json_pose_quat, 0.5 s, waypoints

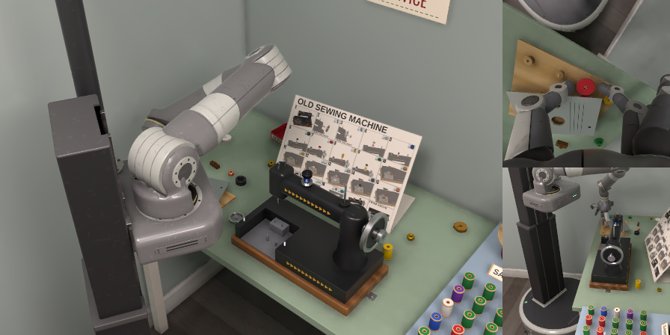R 117 427 32, -1 0 -100, -82 57 1, 42, tips 0 -34 176, 30 125 157, 0 32 178, -30 124 157. Base. Camera -83 -1069 1321, 24 75 -62, 95 -32 -2
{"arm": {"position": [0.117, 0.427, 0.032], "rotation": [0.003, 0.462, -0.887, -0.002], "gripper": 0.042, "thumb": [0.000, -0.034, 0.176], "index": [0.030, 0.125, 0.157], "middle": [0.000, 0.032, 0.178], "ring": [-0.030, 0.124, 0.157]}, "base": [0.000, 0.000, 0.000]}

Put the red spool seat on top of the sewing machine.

{"arm": {"position": [0.117, 0.427, 0.031], "gripper": 0.018, "thumb": [0.000, -0.026, 0.175], "index": [0.030, 0.120, 0.161], "middle": [0.000, 0.020, 0.176], "ring": [-0.030, 0.120, 0.161]}}
